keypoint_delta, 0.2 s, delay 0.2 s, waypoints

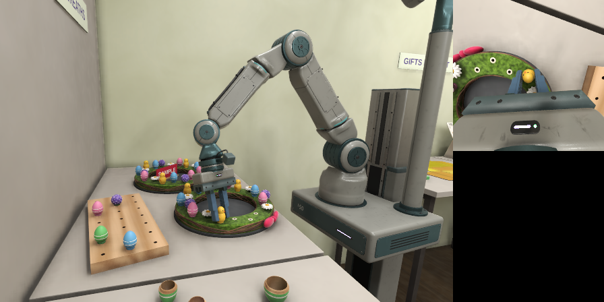R -8 304 653, 20 95 -24, -77 0 -64, 25. Base. Camera 358, 1 19 98, 100 -3 0

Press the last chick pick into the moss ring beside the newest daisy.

R500497500510500507493500493 B500500500
